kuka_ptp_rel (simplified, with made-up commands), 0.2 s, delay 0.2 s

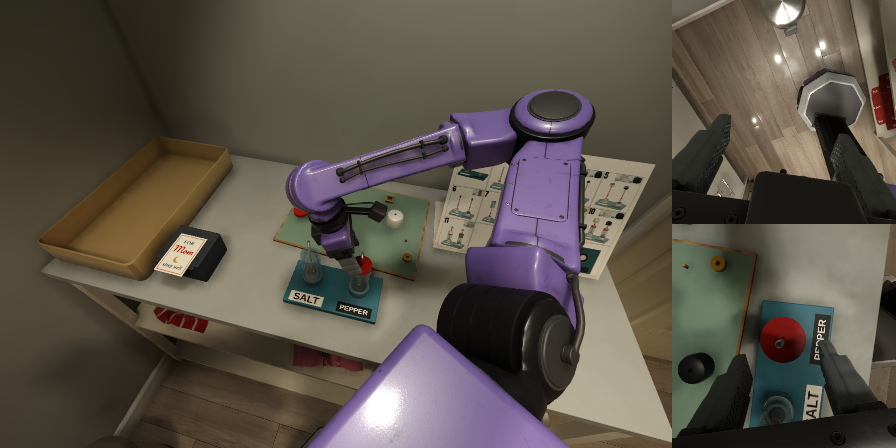R joints 135 69 38 131 -45 -115 43, 338 -320 168, -23 -25 -94, -75 66 0, 61. L joints 170 -17 -49 100 51 -104 -17, 364 433 458, 0 0 -100, 0 -100 0, 94. Torso joints 831. Base. Head -43 50. Camera 106 -54 683, 47 -44 -76, -69 -73 0

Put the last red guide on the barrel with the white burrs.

R: PTP_REL {A1 -5.21, A2 -2.72, A3 3.70, A4 -7.35, A5 -2.32, A6 0.04, A7 -8.71}
L: PTP_REL {A1 -0.09, A2 0.03, A3 0.03, A4 -0.03, A5 0.01, A6 0.06, A7 0.01}
